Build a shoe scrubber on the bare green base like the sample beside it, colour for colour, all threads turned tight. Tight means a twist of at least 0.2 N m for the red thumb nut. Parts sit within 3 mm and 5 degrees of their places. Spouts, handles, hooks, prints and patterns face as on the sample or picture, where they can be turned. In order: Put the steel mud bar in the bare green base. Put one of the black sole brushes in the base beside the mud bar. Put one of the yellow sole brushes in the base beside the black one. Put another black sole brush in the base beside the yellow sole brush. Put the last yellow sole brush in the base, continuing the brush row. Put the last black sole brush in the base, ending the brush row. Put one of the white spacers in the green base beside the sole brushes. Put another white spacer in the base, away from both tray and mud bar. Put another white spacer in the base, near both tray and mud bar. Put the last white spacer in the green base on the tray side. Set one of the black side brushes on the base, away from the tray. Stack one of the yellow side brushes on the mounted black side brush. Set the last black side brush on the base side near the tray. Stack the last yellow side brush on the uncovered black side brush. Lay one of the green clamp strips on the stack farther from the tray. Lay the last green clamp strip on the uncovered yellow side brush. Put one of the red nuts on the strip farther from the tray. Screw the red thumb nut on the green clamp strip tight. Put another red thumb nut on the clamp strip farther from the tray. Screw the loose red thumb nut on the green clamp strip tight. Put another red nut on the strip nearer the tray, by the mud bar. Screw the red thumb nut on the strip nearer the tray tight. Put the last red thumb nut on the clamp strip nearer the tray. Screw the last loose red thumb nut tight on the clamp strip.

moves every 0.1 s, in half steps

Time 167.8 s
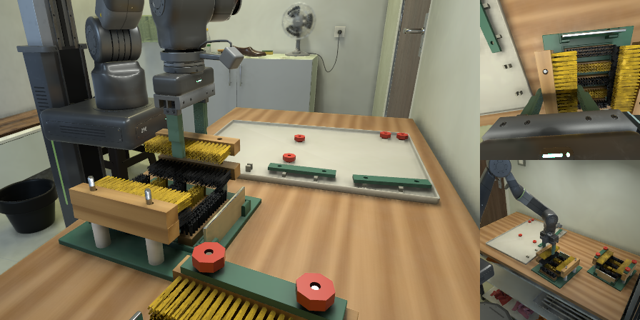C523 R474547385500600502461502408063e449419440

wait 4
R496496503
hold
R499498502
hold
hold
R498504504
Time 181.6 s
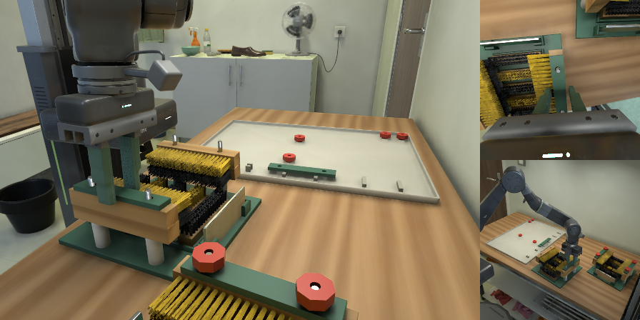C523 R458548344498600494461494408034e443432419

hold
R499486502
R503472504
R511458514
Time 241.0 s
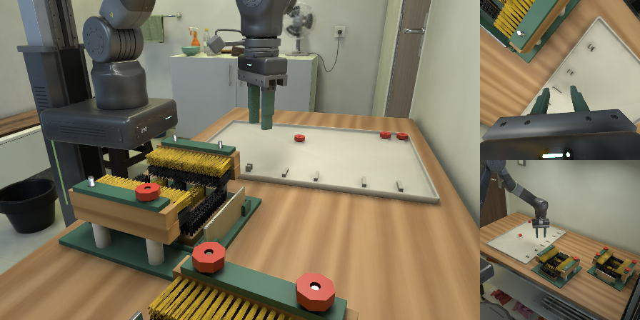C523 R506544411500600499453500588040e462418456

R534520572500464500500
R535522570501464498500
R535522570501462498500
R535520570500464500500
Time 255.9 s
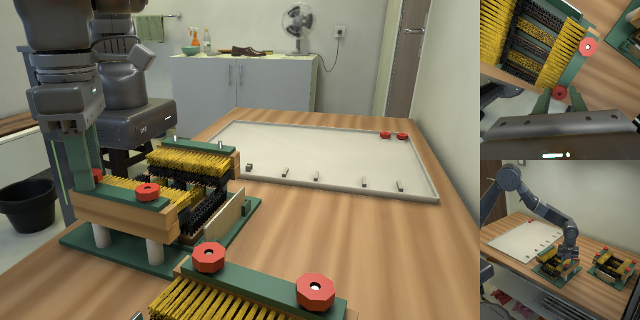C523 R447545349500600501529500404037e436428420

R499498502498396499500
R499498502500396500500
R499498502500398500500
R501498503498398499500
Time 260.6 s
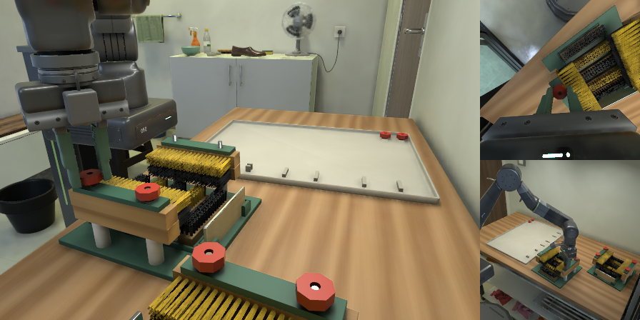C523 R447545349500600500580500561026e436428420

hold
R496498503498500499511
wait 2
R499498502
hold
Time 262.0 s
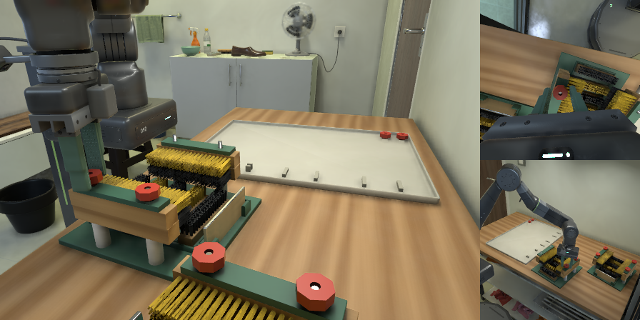C523 R447545349500600500491500600037e436428420

R499500502500396500500
R499498502500396500500
R499498502500398500500
R501498503498398499500
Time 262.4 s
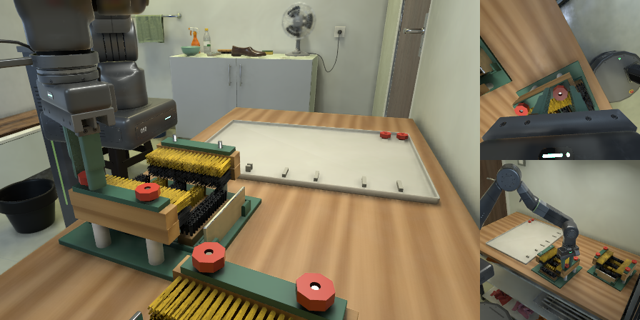C523 R447545349500600500423500564037e436428420

R501498503498398499500
R499498502500398500500
R498498504500398500500
R499498502500396500500
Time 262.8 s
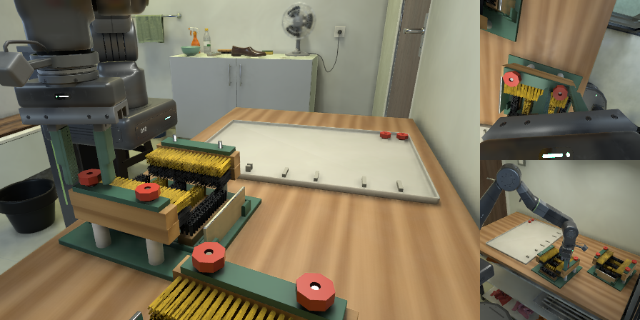C523 R447545349500600500400500491037e436427420

R499498502500396500500
R499500502500398500500
R499498502500398500500
R499498502500398500500
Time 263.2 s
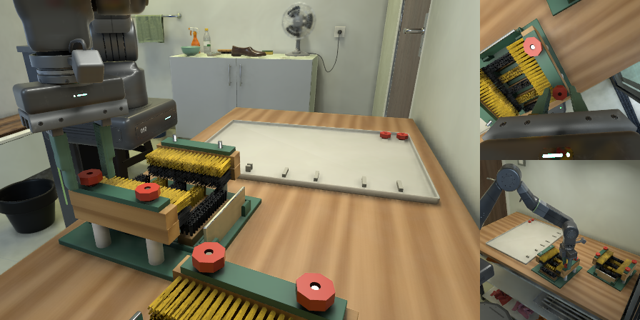C523 R447545349500600501436501423037e436428420

R499498502498398499500
R499498502498398499500
R499498502500396500500
R499498502499396502500
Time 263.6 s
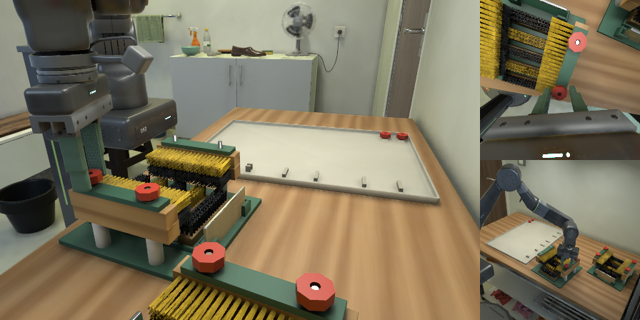C523 R447545349500600501510501400037e436428420

R499498502498398499500
R498498504498398499500
R499498502500398500500
R501498503500398500500
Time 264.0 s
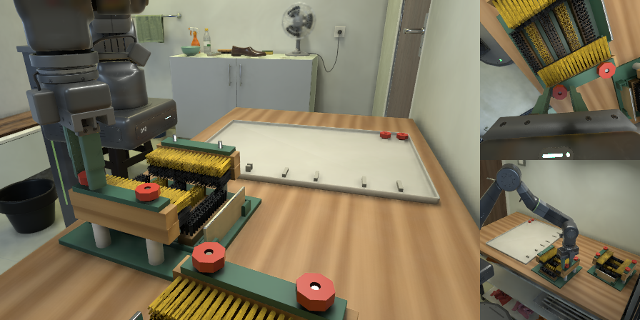C523 R447545349500600500577500436037e436428420

R499500502500398500500
R499498502500404500500
R499498502498440499500
R499498502498480499500
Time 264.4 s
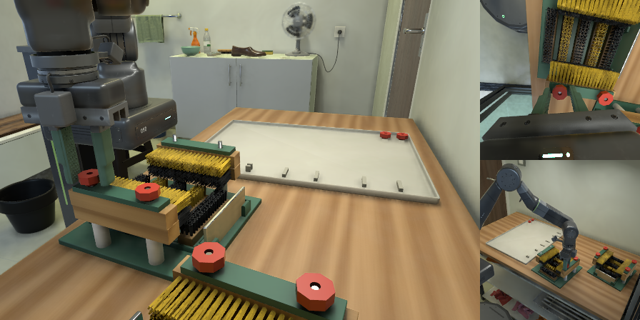C523 R447545349500600500599500487037e436428420

hold
R499498502500500500478
hold
hold
hold
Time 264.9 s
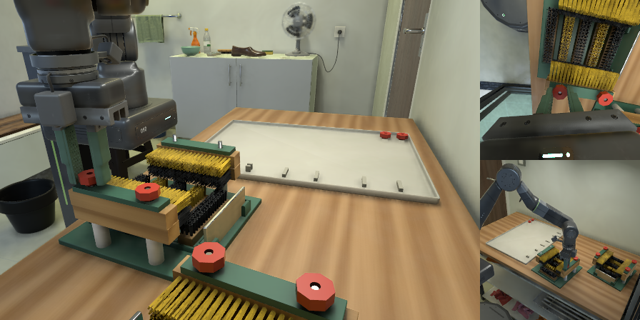C523 R447545349500600500599500487027e436428420

hold
hold
R499498502500544500500
R499498502500588500500
R499498502500602500500
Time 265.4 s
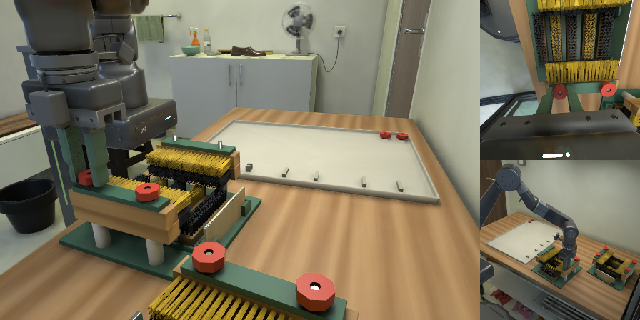C523 R447545349500600500590500455026e436428420

R499498502500602500500
R501498503500602500500
R501498503500602500500
R501498503500602500500
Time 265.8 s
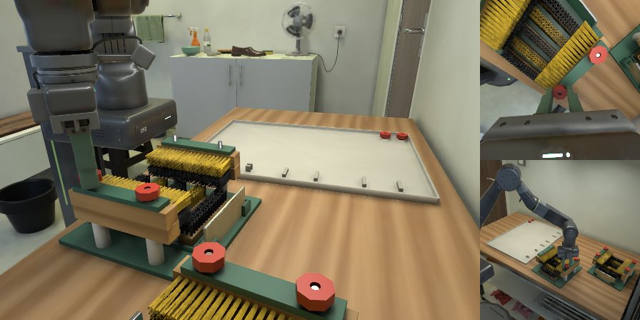C523 R447545349500600500541500409026e436428420

R501498503500602500500
R500498500500604500500
R500498500500604500500
R500498500500602500500
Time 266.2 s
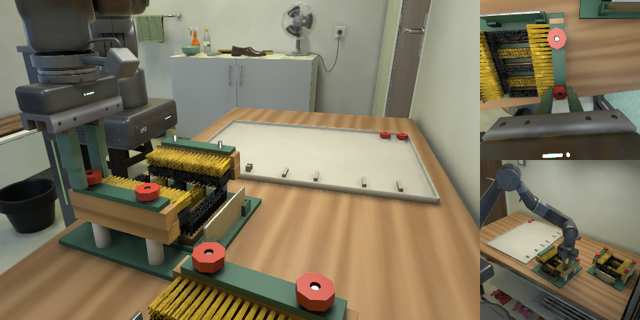C523 R447545349500600500456500410026e436428420

R500498500500602500500
R500498500500602500500
R500498500500602500500
R500498500500604500500
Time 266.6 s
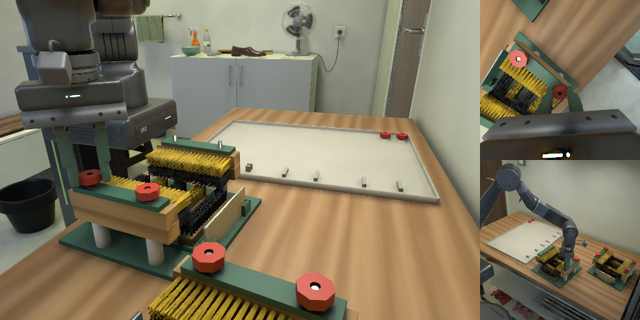C523 R447545349500600500405500467026e436428420

R500498500500604500500
R500498500500602500500
R500498500500602500500
R498498499500602500500
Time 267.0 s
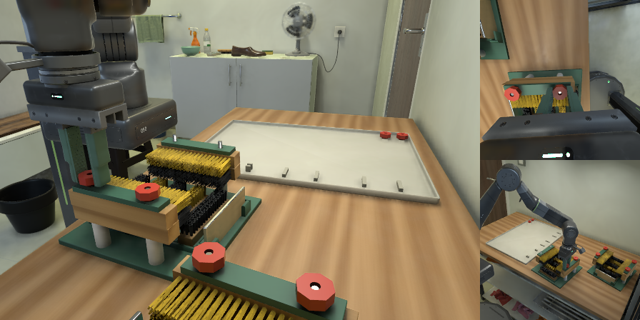C523 R447545349500600500410500544026e436428420

R498498499500602500500
R498498499498604499500
R498498499498604499500
R497498501500602500500
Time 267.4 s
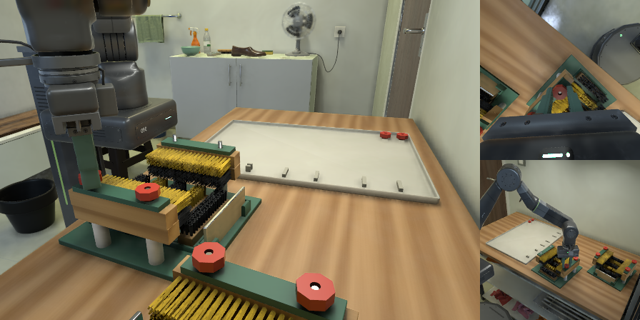C523 R447545349500600500468500595026e436428420

R497498501500602500500
R497498501500602500500
R497498501500604500500
R497498501500604500500
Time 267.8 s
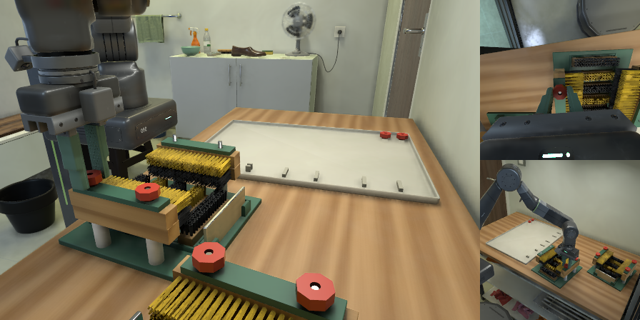C523 R447545349500600500544500590026e436428420

R497498501500596500500
R497498501500558500500
R497498501500520500500
hold
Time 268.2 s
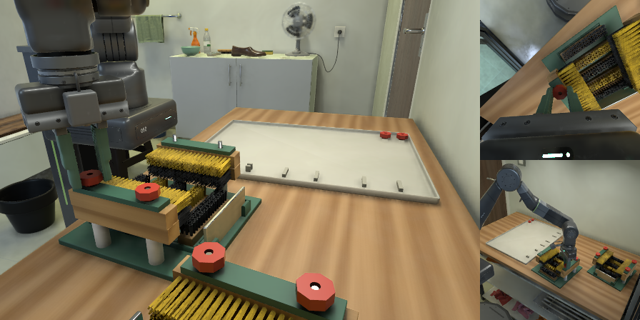C523 R447545349500600500579500561026e436428420

hold
R499498502500498500511
hold
hold
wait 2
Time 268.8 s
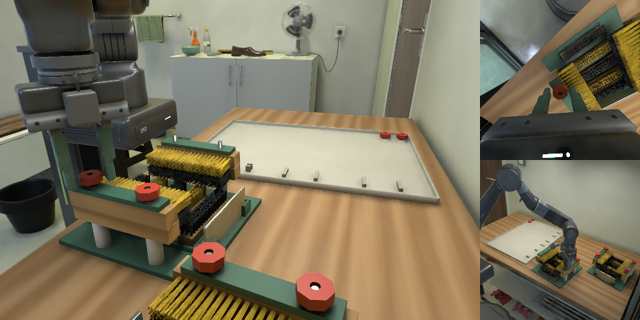C523 R447545349500600500579500561038e436428420

R498498504
hold
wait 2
R499498502500458500500
R499498502500414500500
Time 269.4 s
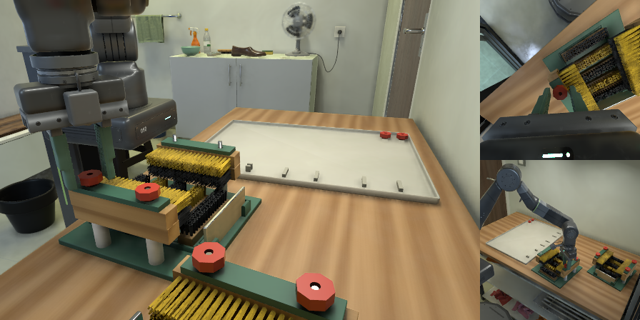C523 R447545349500600500571500571037e436428420

R499500502498398499500
R499500502498398499500
R499498502500398500500
R499498502500396500500
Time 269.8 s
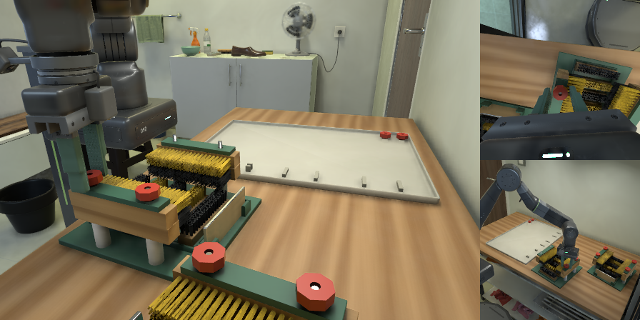C523 R447545349500600500510500599037e436428420

R499498502500396500500
R499498502500398500500
R499498502500398500500
R499498502500398500500
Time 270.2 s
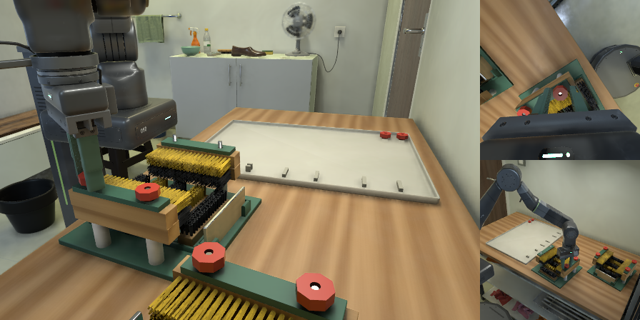C523 R447545349500600500429500571037e436428420

R499498502500398500500
R501498503498396499500
R501498503498396499500
R498498504500398500500
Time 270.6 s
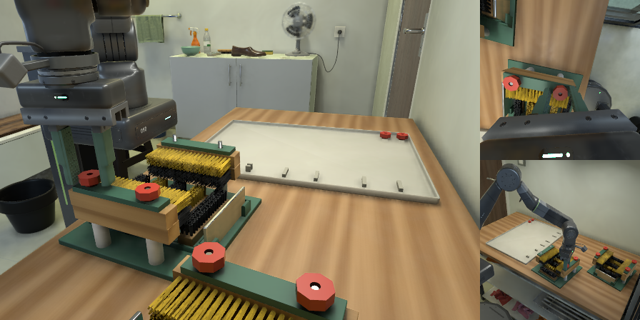C523 R447545349500600500400500500037e436428420

R498498504500398500500
R499498502500398500500
R499498502500398500500
R499498502500398500500
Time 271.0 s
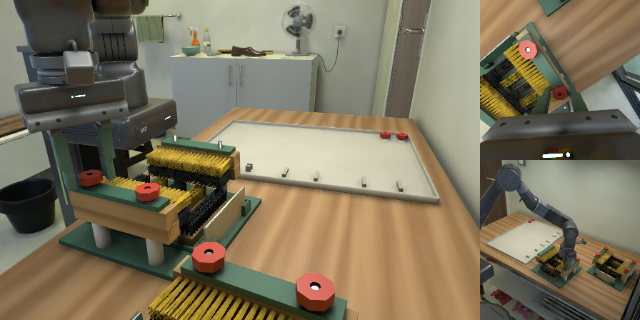C523 R447545349500600500429501430037e436428420

R499498502498396499500
R499498502498396499500
R499498502499398502500
R499498502499398502500
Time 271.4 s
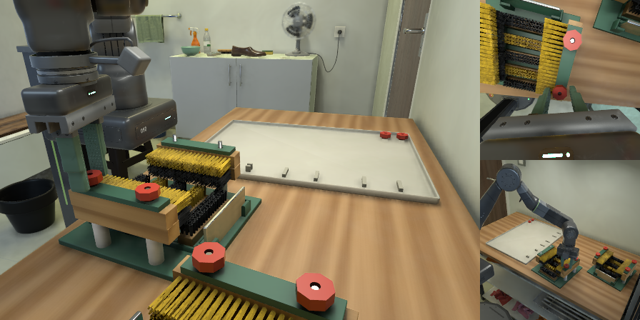C523 R447545349500600500500500400037e436428420

R499498502500398500500
R499498502500398500500
R499498502500398500500
R499498502498396499500
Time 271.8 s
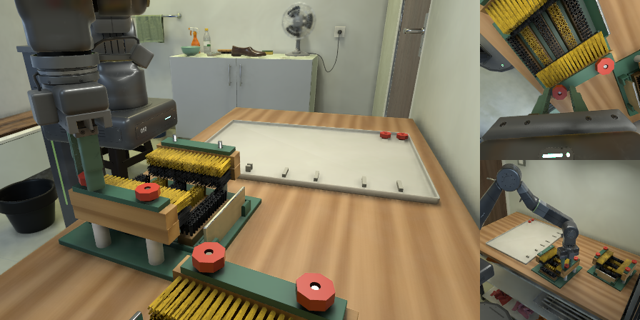C523 R447545349500600500570501429037e436428420

R499498502498396499500
R499498502500404500500
R499500502500442500500
R499500502500480500500
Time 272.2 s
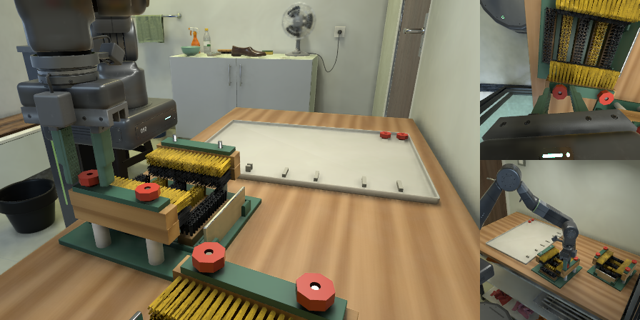C523 R447545349500600500599500486037e436428420

hold
R501498503500500500478
hold
hold
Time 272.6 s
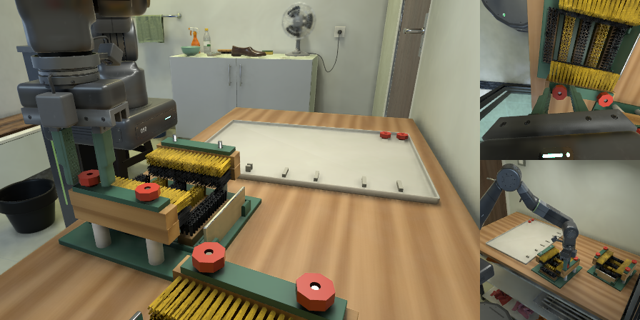C523 R447545349500600500599500488028e436428420

hold
R499498502
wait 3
R499498502500544500500
R499498502500588500500
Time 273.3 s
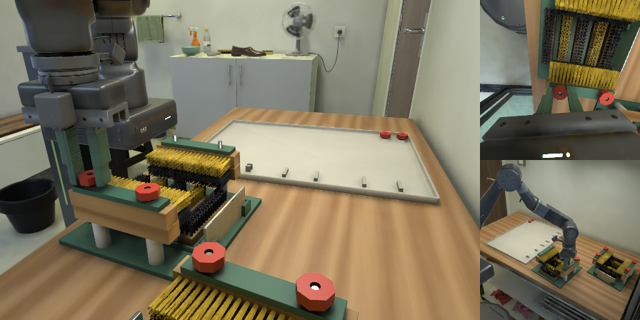C523 R447545349500600500599500483026e436428420

R499498502500602500500
R499498502500602500500
R499498502500602500500
R499498502500602500500
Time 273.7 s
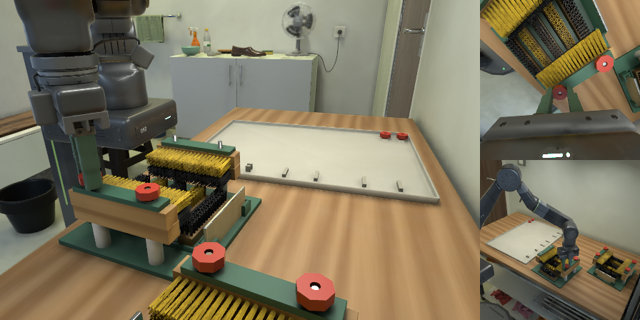C523 R447545349500600500551500414026e436428420

R499498502500604500500
R499498502500604500500
R499498502500602500500
R500498500500602500500
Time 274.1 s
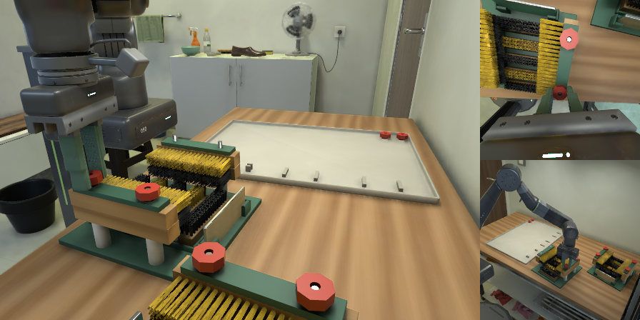C523 R447545349500600500475500403026e436428420

R500498500500602500500
R500498500500602500500
R500498500500604500500
R500498500500604500500
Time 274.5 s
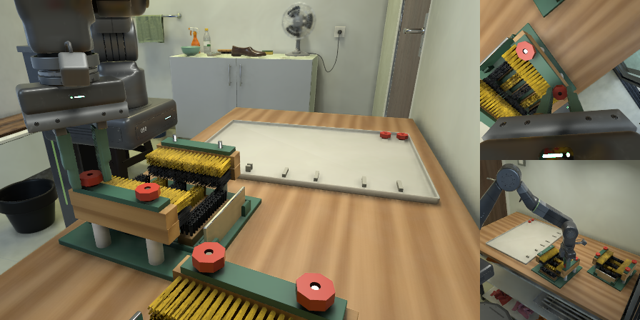C523 R447545349500600500414500450026e436428420

R500498500500602500500
R500498500500602500500
R500498500500602500500
R500498500500602500500
